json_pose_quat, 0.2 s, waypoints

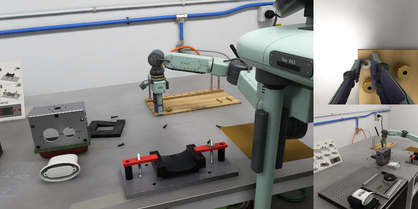R 745 262 27, 0 0 -100, 100 -1 0, 19. Base. Camera -461 563 516, 91 -22 -35, -25 -97 -6
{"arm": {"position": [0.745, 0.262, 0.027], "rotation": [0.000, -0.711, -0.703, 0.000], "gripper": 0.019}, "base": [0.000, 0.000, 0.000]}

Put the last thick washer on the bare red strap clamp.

{"arm": {"position": [0.744, 0.263, 0.039], "rotation": [0.000, -0.708, -0.706, 0.000], "gripper": 0.010}}
